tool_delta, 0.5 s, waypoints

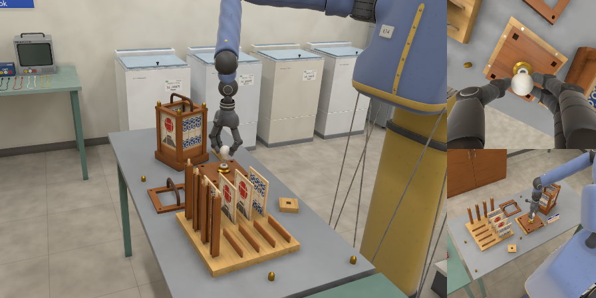R 33 678 1464, 0 100 0, -80 0 61, 36, tips 0 -30 176, 15 28 178, -15 28 178. Base. Camera 1620, 2 42 91, 100 -4 0

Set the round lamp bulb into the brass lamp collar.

R502502506500500500485t500514496i500489497m500490497 B500500500
